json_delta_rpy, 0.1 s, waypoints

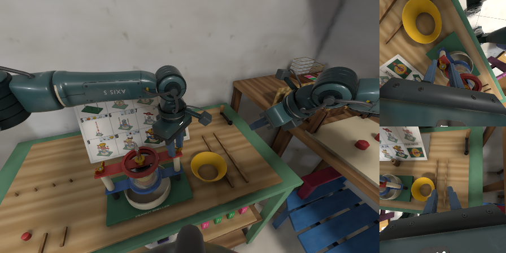R 500 -206 237, 48 32 -82, 56 -83 0, 25. L 446 42 187, 0 0 -100, -85 53 0, 31. Base. Head 0 40. Camera 114 0 552, 77 0 -64, 0 -100 0

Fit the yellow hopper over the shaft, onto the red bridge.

{"right": {"position": {"x": -8.8, "y": 13.1, "z": -11.6}, "rotation": {"roll": -4.2, "pitch": -0.9, "yaw": 2.8}, "grip": 0.20}, "left": {"position": {"x": -2.6, "y": 2.4, "z": 21.9}, "rotation": {"roll": 0.0, "pitch": 0.0, "yaw": 0.4}}, "head": {"pan": 0.9, "tilt": 0.4}}
